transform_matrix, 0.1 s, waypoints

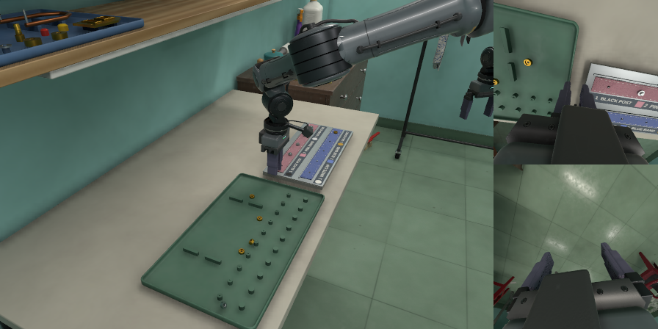R 527 -268 76, 0 0 -100, 0 -100 0, 94. L 376 549 53, 1 0 -100, 77 -64 0, 21. Base. Camera -502 835 627, 83 -19 -52, -23 -97 -1
right matrix: 1.000 0.000 0.000 0.527 0.000 -1.000 0.001 -0.268 0.000 -0.001 -1.000 0.076; gripper: 0.094
left matrix: 0.637 0.771 0.006 0.376 0.771 -0.637 0.000 0.549 0.004 0.005 -1.000 0.053; gripper: 0.021
base: 0.000 0.000 0.000

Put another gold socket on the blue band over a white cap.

right matrix: 1.000 0.000 0.000 0.527 0.000 -1.000 0.000 -0.269 0.000 0.000 -1.000 0.076
left matrix: 0.633 0.774 0.008 0.319 0.774 -0.633 0.003 0.627 0.007 0.005 -1.000 0.045; gripper: 0.024
